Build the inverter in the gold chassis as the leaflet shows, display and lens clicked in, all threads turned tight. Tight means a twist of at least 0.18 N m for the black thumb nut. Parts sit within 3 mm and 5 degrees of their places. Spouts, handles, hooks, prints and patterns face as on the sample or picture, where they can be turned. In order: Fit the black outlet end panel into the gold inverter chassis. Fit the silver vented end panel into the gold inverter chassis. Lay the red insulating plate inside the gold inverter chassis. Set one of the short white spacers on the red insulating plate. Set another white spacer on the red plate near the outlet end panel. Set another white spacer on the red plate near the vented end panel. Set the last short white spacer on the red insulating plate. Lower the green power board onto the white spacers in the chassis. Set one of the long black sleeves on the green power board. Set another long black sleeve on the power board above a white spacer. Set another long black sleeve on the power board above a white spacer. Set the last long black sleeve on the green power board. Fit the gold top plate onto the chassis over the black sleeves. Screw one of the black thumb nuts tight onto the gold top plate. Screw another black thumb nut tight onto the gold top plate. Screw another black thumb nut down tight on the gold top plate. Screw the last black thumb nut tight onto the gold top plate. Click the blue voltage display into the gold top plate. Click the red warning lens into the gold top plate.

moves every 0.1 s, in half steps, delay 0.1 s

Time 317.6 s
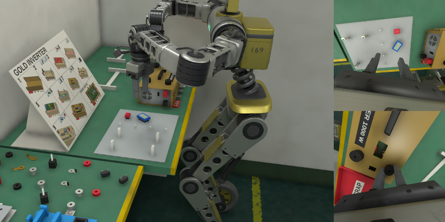C528 R493650648500600500411500454025e508599718 L483639552500600500546500589050e523589492

R500500498500506500500
hold
R500500500500508500500
R500500500500536500500
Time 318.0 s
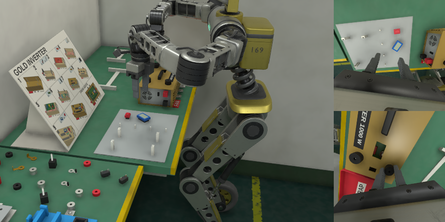C528 R493650648500600500410500456025e508599718 L483639552500600500546500589050e523589492

R500500498500560500500e498496498
R500500498500548500500
hold
hold
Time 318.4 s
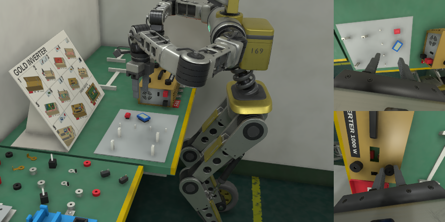C528 R494650647500600500402500482024e508599718 L483639552500600500546500589050e523590492

hold
R500500500500504500512 L500512506500506500500
L502526512500514500500
L505548522500524500500
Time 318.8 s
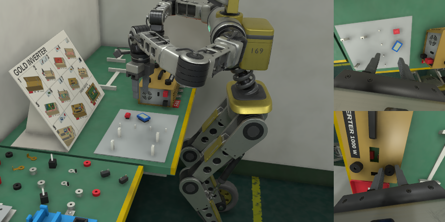C528 R493650647500600500401500483036e508599718 L484642553500600500551500586050e522590493

R500498500 L507568532500532500500e478514511
R500486500 L507578534500534500500e473516517
R498470502 L507576530500532500500
R496456504 L505558518500520500500
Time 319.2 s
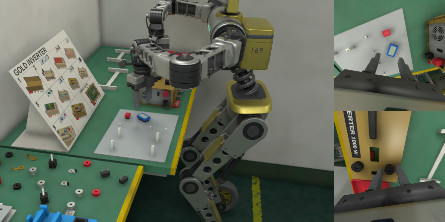C528 R493647648500600500401500484036e508597718 L485658560500600500570500572050e517595496

R492450512 L502538508
R477462533 L500520502
R460480553
R447490576 L500500500
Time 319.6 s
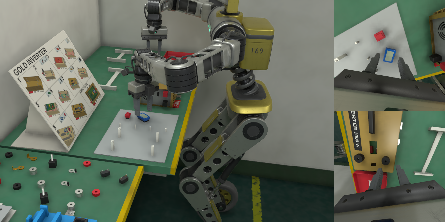C528 R488639654500600500401500484036e512594722 L485663561500600500572500570050e516597497

R435492590
R429492597
R429492599
R429492599
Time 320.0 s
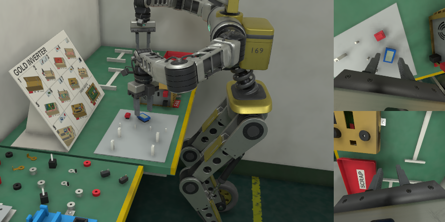C528 R474637675501600500401500484036e520594729 L485663561500600500572500570050e516597497

R429492597e512492508
R429490597
R433492592 L500502500
R445498574
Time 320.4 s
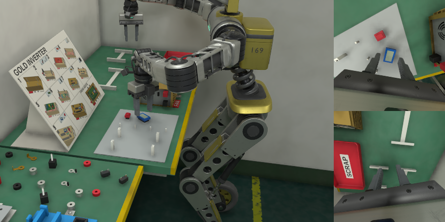C528 R459635696501600499401501484036e521593729 L485663561500600500572500570050e516597497

R458504553
R475516531
R488524514
R494518504
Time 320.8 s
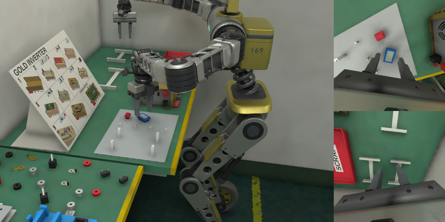C528 R453638704501600500401500484036e520594728 L485663561500600500572500570050e516597497

R498508500
hold
hold
hold
L500510498
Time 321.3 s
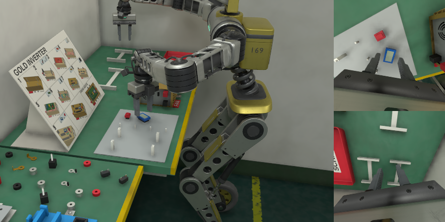C528 R453639704500600500401500484036e520594728 L485663561500600500572500570050e516597497

L500520498502500502500
L500524500
L502522500500500500500
L500514500
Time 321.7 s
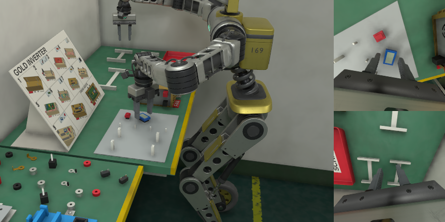C528 R453639704500600500401500484036e520594728 L485667561499600500572500570050e516599497

L500506500
hold
hold
L500500500500500500460
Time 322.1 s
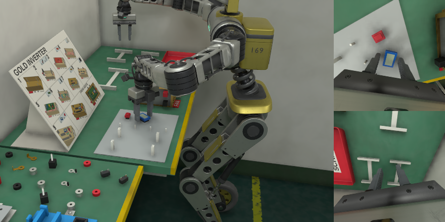C528 R453639704500600500401500484036e520594728 L485668561500600500572500570050e516599497

L500500500500500500460
L500500500500500500468
hold
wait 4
L500484500
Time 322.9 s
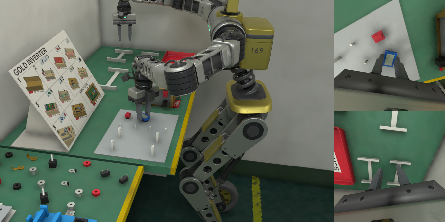C528 R453639704500600500401500484036e520594728 L485668561500600500572500570029e516599497

L500464502
L500446506500496500500
L502438514500488500500
L509446534500470500500
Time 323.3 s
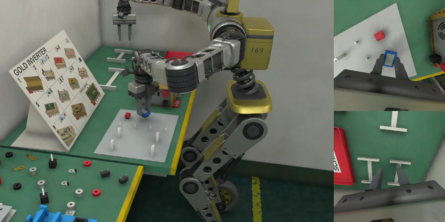C528 R453639704500600500401500484036e520594728 L486658562499600500569500573029e516595497

L514458556500454500500
R500502500 L517464575500440498500e444482548
L517464585500430500500e436474564
L519466589500426500500
